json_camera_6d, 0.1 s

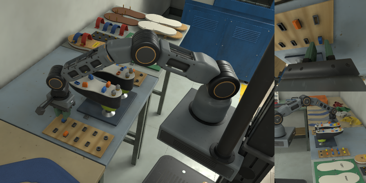R -307 90 1035, -9 75 65, -92 -32 23, 26. Base. Camera 830, 10 -75 -65
{"arm": {"position": [-0.307, 0.090, 1.035], "rotation": [-0.382, 0.579, -0.721, -0.920, -0.316, 0.233], "gripper": 0.026}, "base": [0.000, 0.000, 0.000]}

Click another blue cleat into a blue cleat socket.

{"arm": {"position": [-0.307, 0.092, 1.037], "rotation": [-0.381, 0.579, -0.721, -0.920, -0.316, 0.233], "gripper": 0.026}, "base": [0.000, 0.000, 0.000]}
